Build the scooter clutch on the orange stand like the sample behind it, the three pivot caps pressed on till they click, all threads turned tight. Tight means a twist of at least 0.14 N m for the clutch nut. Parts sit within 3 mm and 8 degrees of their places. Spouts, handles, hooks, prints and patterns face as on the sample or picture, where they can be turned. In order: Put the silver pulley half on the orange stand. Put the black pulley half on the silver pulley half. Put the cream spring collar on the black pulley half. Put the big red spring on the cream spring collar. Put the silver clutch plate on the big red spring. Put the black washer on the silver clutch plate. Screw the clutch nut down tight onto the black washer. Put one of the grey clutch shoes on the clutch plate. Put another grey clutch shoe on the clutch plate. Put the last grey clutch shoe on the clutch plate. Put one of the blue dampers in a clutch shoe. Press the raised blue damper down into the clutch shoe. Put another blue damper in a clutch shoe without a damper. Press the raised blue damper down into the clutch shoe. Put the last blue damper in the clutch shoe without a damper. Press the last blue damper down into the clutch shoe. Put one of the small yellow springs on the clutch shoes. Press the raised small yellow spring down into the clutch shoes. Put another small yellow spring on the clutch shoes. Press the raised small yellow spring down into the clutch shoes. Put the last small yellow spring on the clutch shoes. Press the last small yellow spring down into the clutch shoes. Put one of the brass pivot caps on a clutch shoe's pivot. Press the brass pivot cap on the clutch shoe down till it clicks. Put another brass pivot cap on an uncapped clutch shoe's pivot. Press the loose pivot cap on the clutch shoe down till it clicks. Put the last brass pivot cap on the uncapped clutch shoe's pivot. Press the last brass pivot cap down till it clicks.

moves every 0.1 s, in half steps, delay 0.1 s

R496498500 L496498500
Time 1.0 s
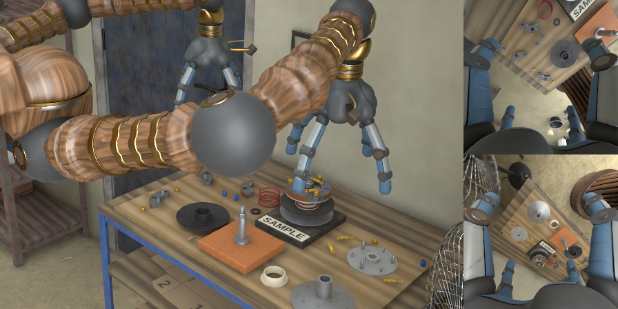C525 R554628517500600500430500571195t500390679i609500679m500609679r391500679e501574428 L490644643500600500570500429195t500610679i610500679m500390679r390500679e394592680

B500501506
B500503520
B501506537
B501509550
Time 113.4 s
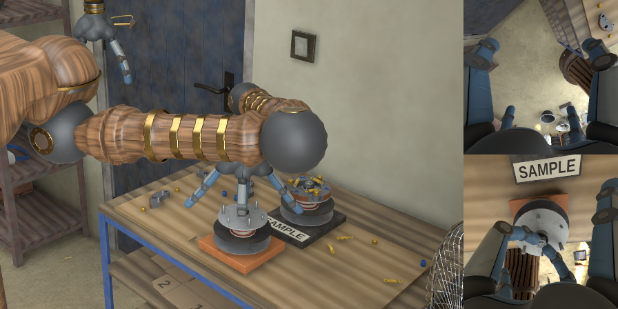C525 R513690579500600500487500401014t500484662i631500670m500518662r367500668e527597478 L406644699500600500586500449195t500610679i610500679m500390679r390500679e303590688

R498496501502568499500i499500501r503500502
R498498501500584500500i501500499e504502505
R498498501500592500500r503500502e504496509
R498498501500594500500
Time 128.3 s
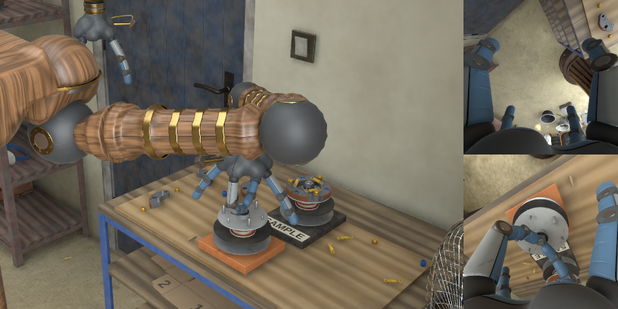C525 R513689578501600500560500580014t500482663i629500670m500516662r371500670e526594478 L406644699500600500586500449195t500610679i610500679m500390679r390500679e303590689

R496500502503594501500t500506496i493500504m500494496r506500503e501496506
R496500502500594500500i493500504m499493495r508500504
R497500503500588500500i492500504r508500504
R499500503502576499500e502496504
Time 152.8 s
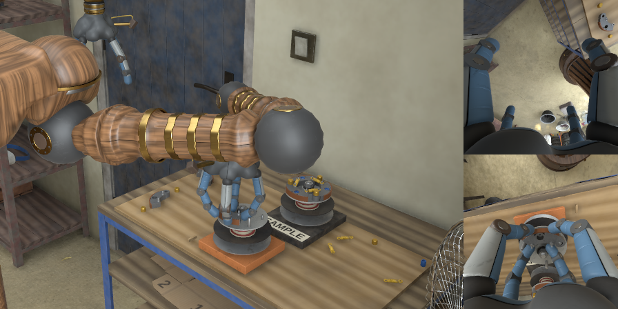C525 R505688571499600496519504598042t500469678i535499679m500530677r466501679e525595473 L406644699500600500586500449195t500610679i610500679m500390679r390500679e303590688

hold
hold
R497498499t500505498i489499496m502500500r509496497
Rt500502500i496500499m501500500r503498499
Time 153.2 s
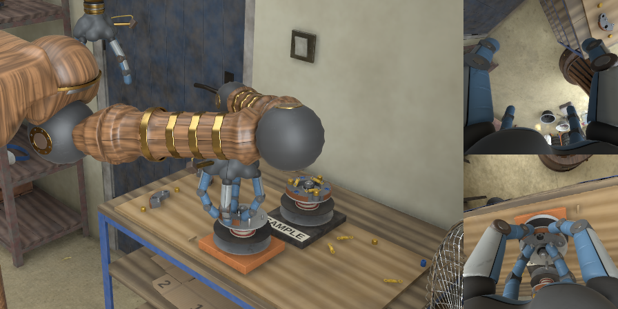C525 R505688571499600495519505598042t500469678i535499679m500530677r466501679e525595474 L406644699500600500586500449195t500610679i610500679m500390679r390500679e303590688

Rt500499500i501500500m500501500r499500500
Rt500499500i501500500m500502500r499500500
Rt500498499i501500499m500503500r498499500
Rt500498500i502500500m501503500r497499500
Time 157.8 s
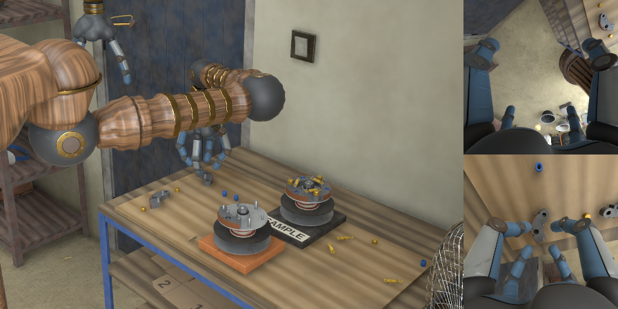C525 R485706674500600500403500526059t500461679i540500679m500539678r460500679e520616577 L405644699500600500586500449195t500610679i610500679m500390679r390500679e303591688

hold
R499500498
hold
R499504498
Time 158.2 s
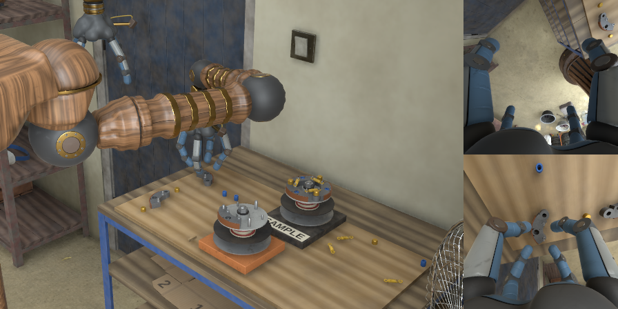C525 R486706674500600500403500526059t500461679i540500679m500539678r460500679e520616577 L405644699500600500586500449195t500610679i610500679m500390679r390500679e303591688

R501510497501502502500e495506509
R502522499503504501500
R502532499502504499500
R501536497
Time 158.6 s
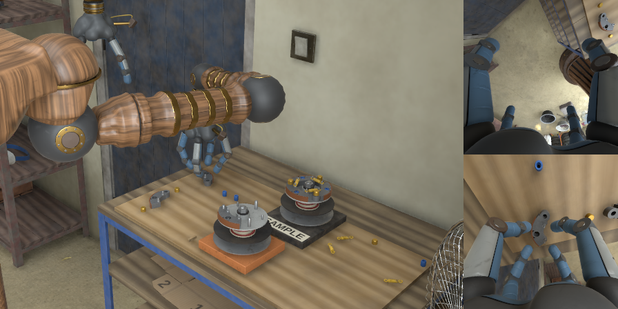C525 R486711674500600500404500528059t500461679i540500679m500539678r460500679e520619577 L405644699500600500586500449195t500610679i610500679m500390679r390500679e303590688

R500524500
R499514498
hold
hold
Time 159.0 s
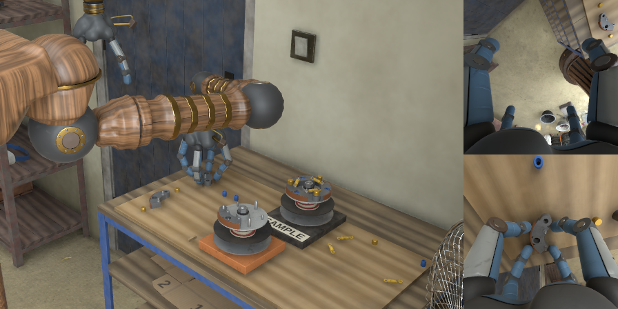C525 R486715674500600500404500528059t500461679i540500679m500539678r460500679e519621577 L405644699500600500586500449195t500610679i610500679m500390679r390500679e303590688

Rt500503500i497500500m500498501r503500500
Rt500509500i491500500m500493501r509500500
Rt500513500i488500500m500489500r512500500
Rt500501500i487500500m500487500r513500500
Rt500504498i497499498m500496498r503500499
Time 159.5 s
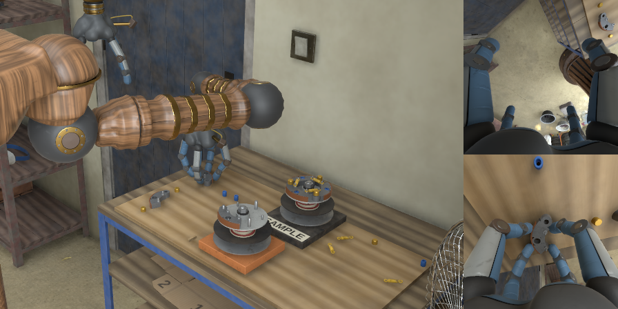C525 R486714674500600500404500528051t500466681i534501680m500536681r467500680e519621577 L405644699500600500586500449195t500610679i610500679m500390679r390500679e303590688

Rt500507496i495498496m500492495r505500496
Rt500513495i496498496m499490494r509502494
Rm498488495r510501495
Rm497487495r509501496
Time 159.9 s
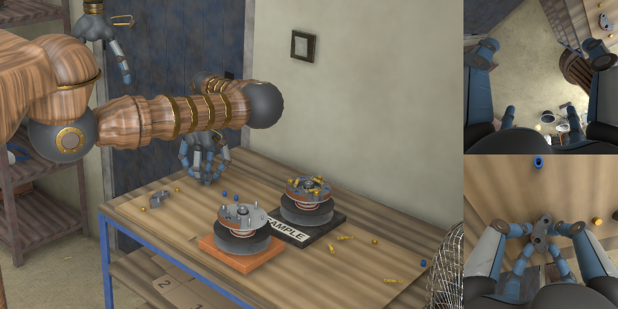C525 R486715674500600500404500528050t500466679i529501678m502535679r469500678e519621577 L405644699500600500586500449195t500610679i610500679m500390679r390500679e303590688

Rm496487495
Ri496497498
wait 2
R498488496
R499474494i497496499m495487495
R507456480500506500500e512476482
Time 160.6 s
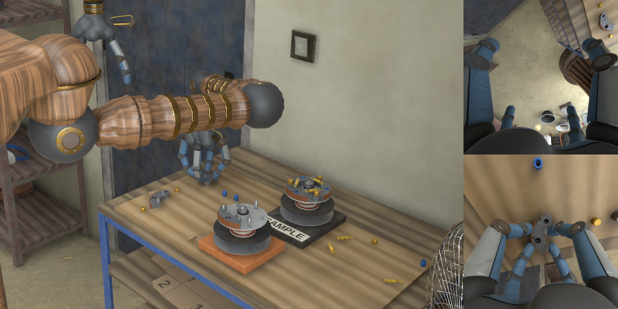C525 R486712674500600500404500528049t500466680i529501677m501535679r469500678e520620576 L405644699500600500586500449195t500610679i610500679m500390679r390500679e303590688

R515444459500512500500e520466465
R522442434500518500500e531464445
R530444418500522500500e535468429
R532452408499524503500e534472418
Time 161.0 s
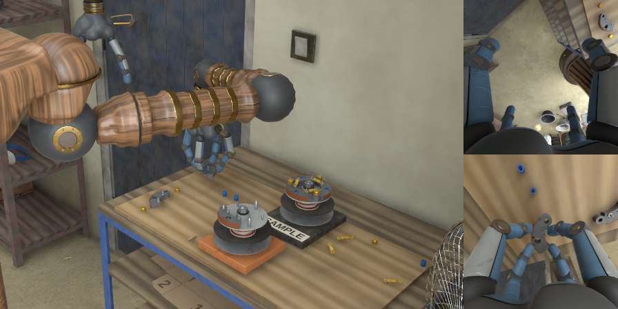C525 R491701661501600501408500540049t500466680i529501678m501535679r469500678e527612563 L405644699500600500586500449195t500610679i610500679m500390679r390500679e303590688

R535452409499524503500i498496499m494487495r509501496
R534456407498524501500
R533456405498526501500
R533460403498526501500e517472408
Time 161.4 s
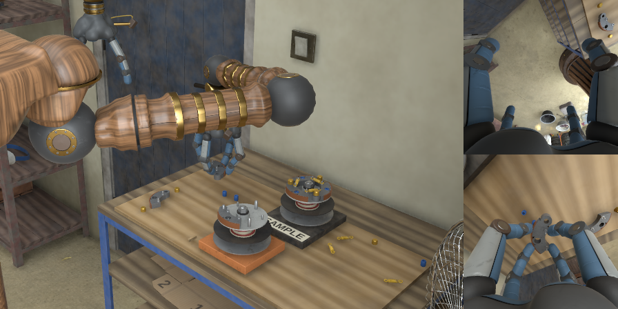C525 R499691641500600501418499557049t500466680i529501678m501535679r469499678e533605542 L405644699500600500586500449195t500610679i610500679m500390679r390500679e303590688

R533464403498526501500e511470413
R533464403498526501500e507476405
R535466404498526501500e502478408
R536470402498526501500e497478401
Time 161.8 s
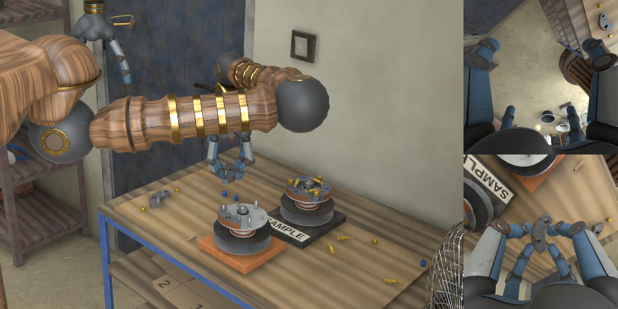C525 R506684619500600501431499572049t500466680i529501678m501535679r469499678e535599519 L405644699500600500586500449195t500610679i610500679m500390679r390500679e303590688

R536470402498526501500e492478399
R534474403498528501500e486480402
R534476401498528501500
R534480401498526501500
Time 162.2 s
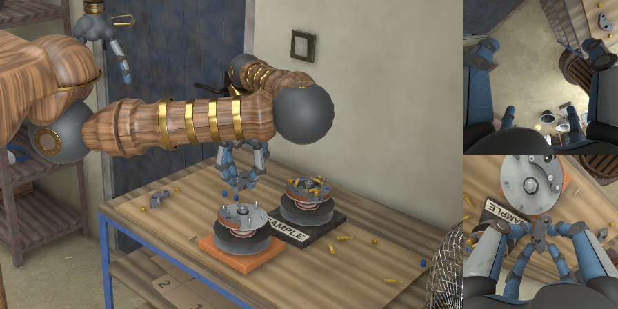C525 R514679597500600501447499585049t500466680i529501678m501535679r469499678e531594494 L406644699500600500586500449195t500610679i610500679m500390679r390500679e303590688

R534488403498526501500e471492408
R529500411498524501500e471494423
R525508426498520501500i498495499r510502496e475502437
R516518452498514501500e486510462
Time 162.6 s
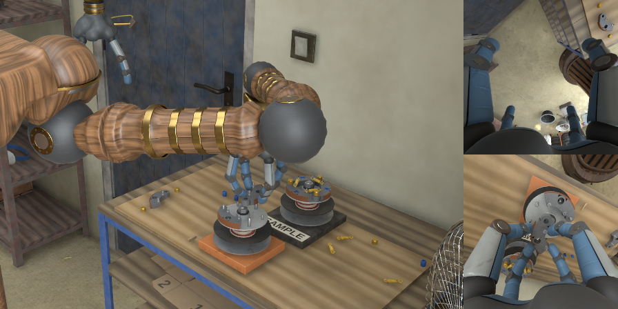C525 R522679578500600501463499593049t500466680i529501678m501535679r469499678e525594474 L406644699500600500586500449195t500610679i610500679m500390679r390500679e303590688

R507522475
R501512491499502498500
hold
hold
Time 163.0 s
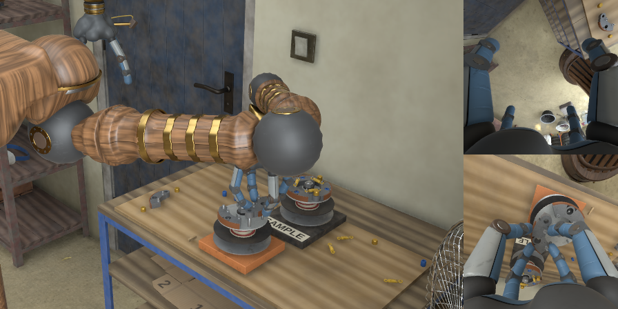C525 R523682575500600501467499594049t500466680i529501678m501535679r469500678e524595471 L406644699500600500586500449195t500610679i610500679m500390679r390500679e303590688

hold
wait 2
Rt500512495r510503496
hold
R496496500
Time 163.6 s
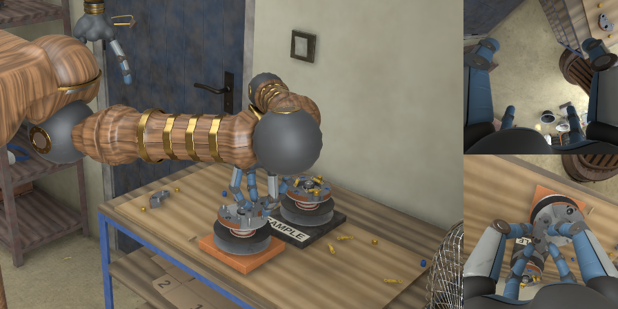C525 R523682575500600501466499594049t500466680i529501678m501535679r469500678e524595471 L406644699500600500586500449195t500610679i610500679m500390679r390500679e303590688

hold
hold
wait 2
R498498501498498501500
R496502502
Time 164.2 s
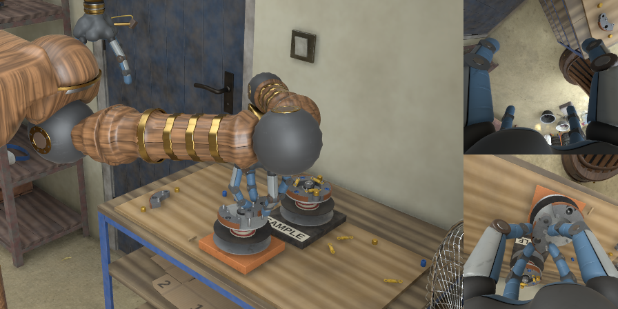C525 R523682575500600501466499594049t500466680i529501678m501535679r469500678e524595472 L406644699500600500586500449195t500610679i610500679m500390679r390500679e303590688

R496504500499496498500
R497508499
R497508499
R497506499
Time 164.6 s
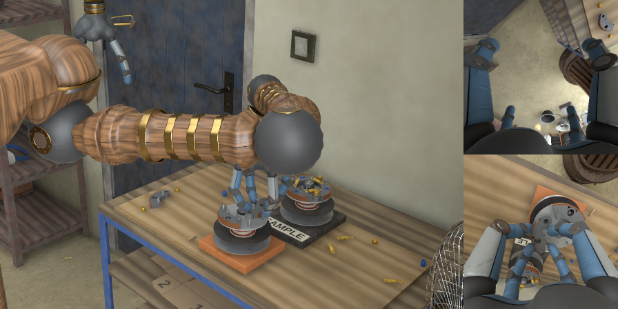C525 R523684575500600500464500593049t500466680i529501678m501535679r469500678e524597472 L406644699500600500586500449195t500610679i610500679m500390679r390500679e303590688

R496504500
hold
R497498499
hold
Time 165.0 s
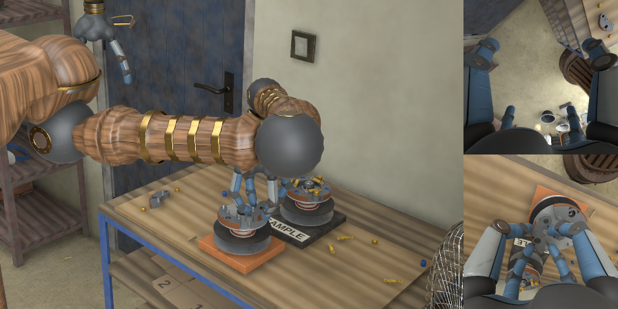C525 R523686575500600500464500593049t500466680i529501678m501535679r469500678e524597472 L406644699500600500586500449195t500610679i610500679m500390679r390500679e303590688

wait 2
R497500499502500499500
R497502497503500497500
R495504498505500496500
R496502500505500496500
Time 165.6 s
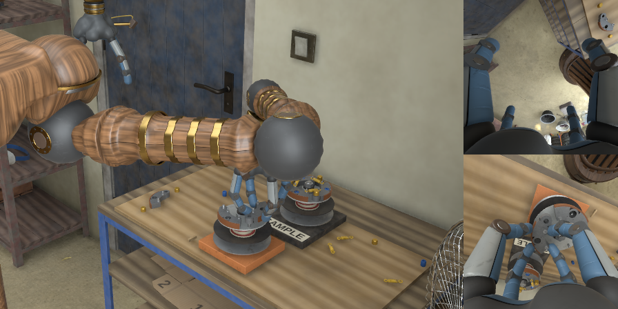C525 R523687575502600501464499593049t500466680i529501678m501535679r469500678e524598471 L406644699500600500586500449195t500610679i610500679m500390679r390500679e303590688

R497502497505500496500
R497502497503500497500
hold
R497500499502500499500
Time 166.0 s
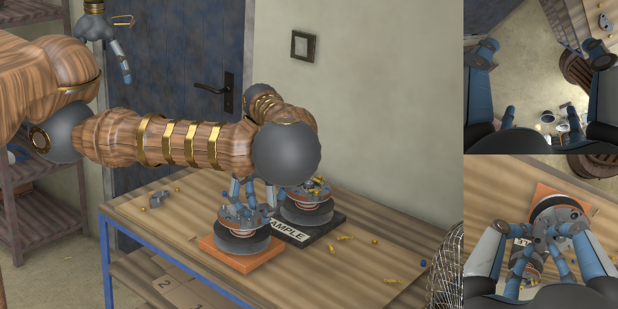C525 R523688575504600504464498593049t500466680i529501677m501535679r469500678e523599469 L406644699500600500586500449195t500610679i610500679m500390679r390500679e303590688

hold
R497498499
hold
R497500499t500509496i499497500m496490496r507501497
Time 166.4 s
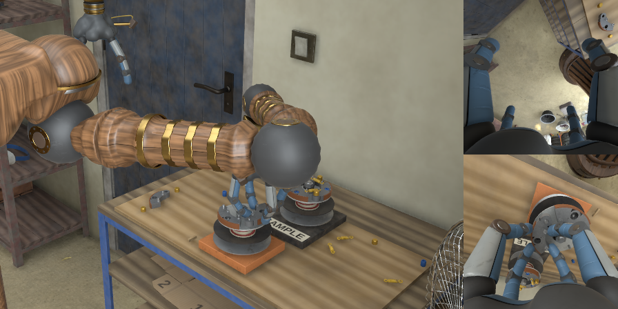C525 R523688575504600505464497593049t500466680i529501677m501535679r469500678e523600469 L406644699500600500586500449195t500610679i610500679m500390679r390500679e303590688

Rt500503499i500499500m499497499r503500499
Rt500499500i501500500m500501500r499500500
Rt500499500i502499500m500501500r499500500
Rt500498500i503499500m499502500r498500500
Rt500498500i504499501m500502500r497500500
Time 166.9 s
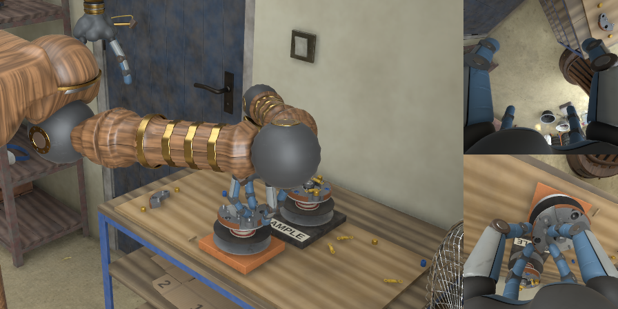C525 R523688575504600505464497593053t500464680i529502677m501537680r468500679e523600469 L406644699500600500586500449195t500610679i610500679m500390679r390500679e303590688

Rt500496500i506499501m500503500r496500500
Rt500497500m500502500
Ri506499501
Ri504499500
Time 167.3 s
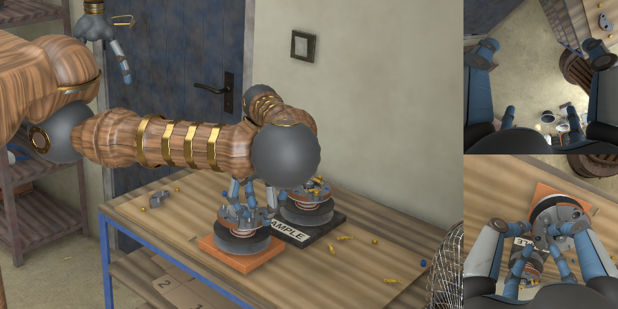C525 R523688575504600505464497593059t500460680i533502678m501539680r464500679e523600468 L406644699500600500586500449195t500610679i610500679m500390679r390500679e303590688

Ri504499500
hold
hold
R494482501
R489468505t500499499i505499501m499502499r497500500e502476514
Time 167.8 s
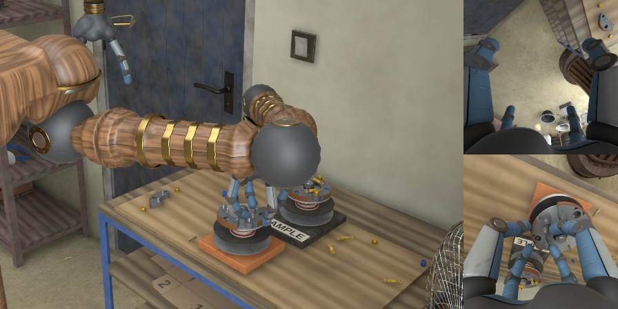C525 R522687575504600505464497593059t500460680i536501677m501539680r464500679e523599469 L406644699500600500586500449195t500610679i610500679m500390679r390500679e303590688

R476458519i503499501
R458454535498498501500t500500499m499501499
R441464549498496501500
R429480563498496501500e531484587
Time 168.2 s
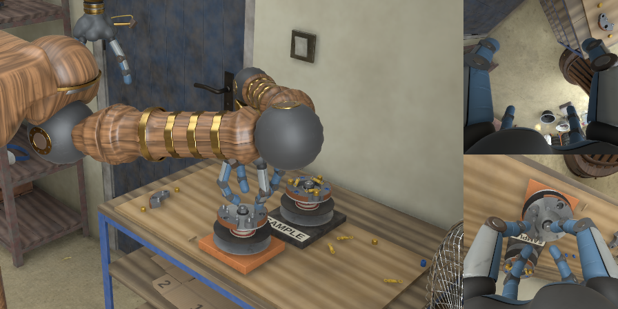C525 R514678582504600504463498593061t500460679i539500678m500540678r461500679e526593477 L405644699500600500586500449195t500610679i610500679m500390679r390500679e303590688

R422496568498496501500e533490601
R421506569498496501500r499500500e531500608
R422512566499494503500e526508611
R423518564e519514611
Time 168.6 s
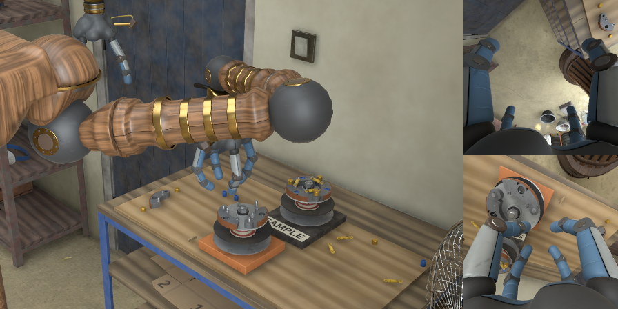C525 R497679598503600502460499592061t500460679i539500678m500540678r460500679e532592500 L406644699500600500586500449195t500610679i610500679m500390679r390500679e303590688

R423522564499496503500e516518613
R424524565499496503500e510522615
R424528565501496502500e502522617
R425532565501496502500
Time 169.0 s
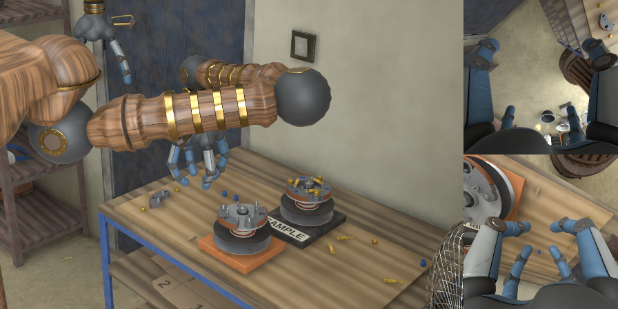C525 R481685612502600501457500590061t500460679i539500678m500540678r460500679e534595525 L406644699500600500586500449195t500610679i610500679m500390679r390500679e303590688

R426534562501494502500
R428538561
R430542560499496503500e481534604
R433544557499496503500
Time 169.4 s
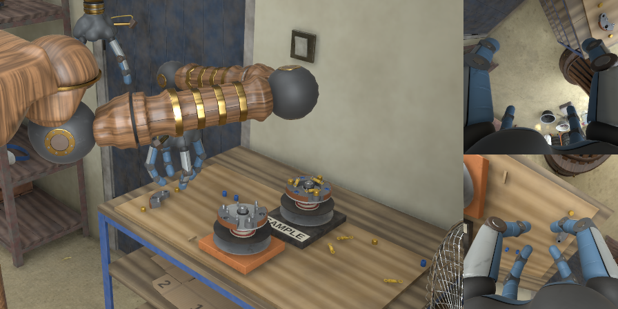C525 R465694626501600500454500589061t500460679i539500678m500540678r460500679e531602549 L405644699500600500586500449195t500610679i610500679m500390679r390500679e303590688

R442544549500496500500
R453544538
R471538523
R485528511
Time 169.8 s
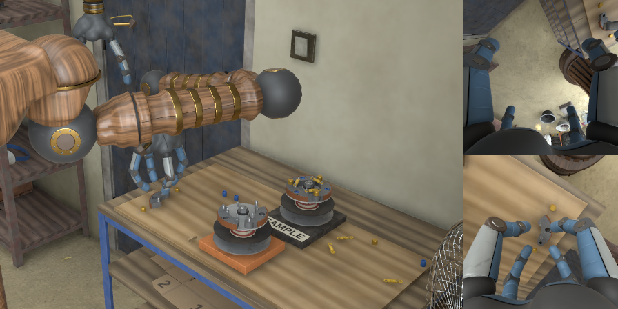C525 R455704636501600499453501588061t500460679i539500678m500540678r460500679e526610564 L405644699500600500586500449195t500610679i610500679m500390679r390500679e303590688

R494514502501498502500
Re499500503
hold
hold
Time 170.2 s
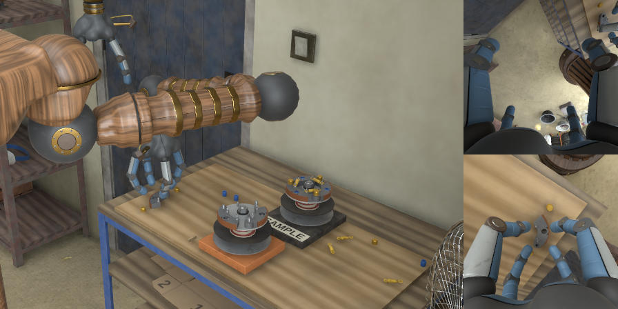C525 R454706636500600499452501588061t500460679i539500678m500540678r460500679e526611565 L405644699500600500586500449195t500610679i610500679m500390679r390500679e303590688

R499506498502502499500
R501516497
R501528497503500501500
R501534497
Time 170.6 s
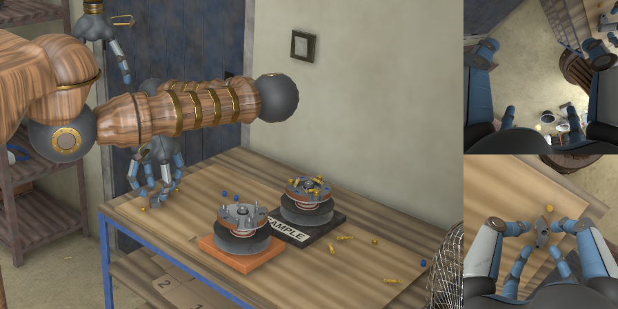C525 R454710636500600500453500588061t500460679i539500678m500540678r460500679e526613565 L405644699500600500586500449195t500610679i610500679m500390679r390500679e303590688

R500530496
R499520498
hold
hold
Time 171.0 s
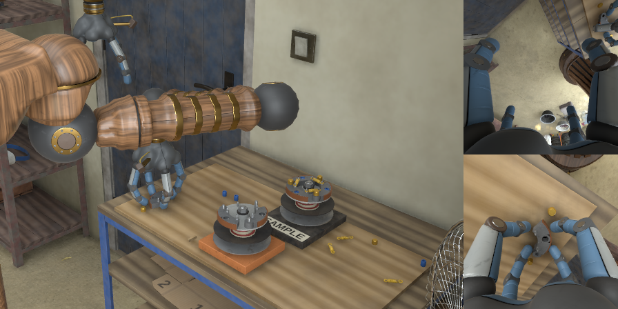C525 R454715636500600500453499588061t500460679i539500678m500540678r460500679e526617565 L405644699500600500586500449195t500610679i610500679m500390679r390500679e303590688

Rt500502500i499500500m500498500r502500500
Rt500508500i493500500m500493500r508500500
Rt500512500i490500500m500489500r512500500
Rt500512500i489500500m500489500r512500500
Rt500499500i501500500m500502500
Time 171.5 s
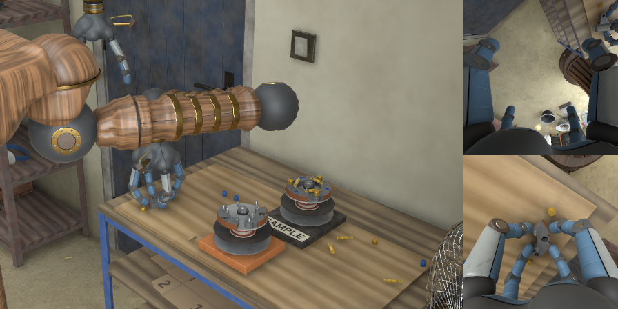C525 R454714636500600501453499588051t500466680i534500679m500536680r467499679e526617565 L405644699500600500586500449195t500610679i610500679m500390679r390500679e303590688

Rt500504497i496499497m501493496r501501498
Rt500507495i491499495m501488494r503502497
Rt500509496i489499495m501486494r503502497
Ri490499496
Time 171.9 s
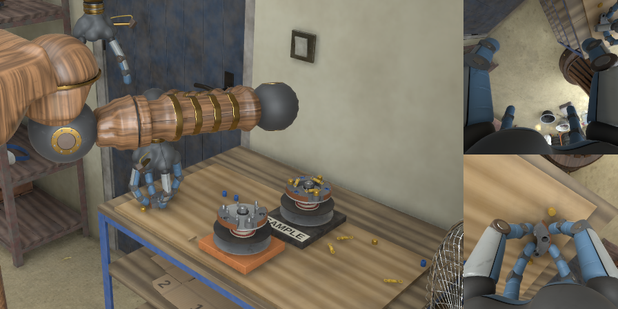C525 R454715636500600501453499588050t500467679i533501678m500536679r472499678e526617565 L405644699500600500586500449195t500610679i610500679m500390679r390500679e303590688

Rm501487495
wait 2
R499488498
R501474497500502500500
R512458488500508500500m502487495r502503499e509472485
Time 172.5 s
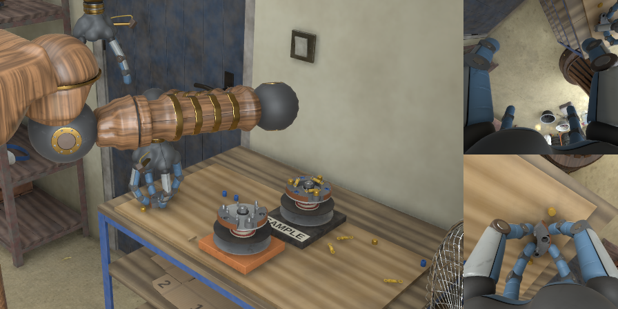C525 R454713636500600501453499588050t500467679i533501678m500536679r472499677e526616564 L405644699500600500586500449195t500610679i610500679m500390679r390500679e303590688

R525444476500516500500e514462466 Le507502501
R541438463500524500500e521464443
R553442451500532500500e526466424
R558448447500534500500e524468418
